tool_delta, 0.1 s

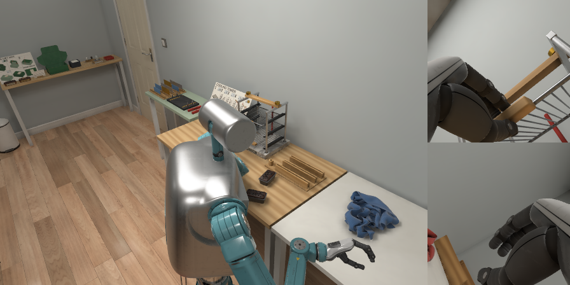R 450 922 657, 77 53 -35, 61 -77 19, 28, tips 15 25 125, 21 69 126, 5 68 125. L 140 855 1620, 74 17 66, -9 98 -15, 9, tips 15 -31 125, 21 -54 126, 4 -56 124. Base. Camera 1871, -4 52 85, 100 8 0

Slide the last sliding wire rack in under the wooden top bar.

R500500500500500500499t500500500m500500500 L501497518499500500491t504478493i499514494m500505498 B500500500
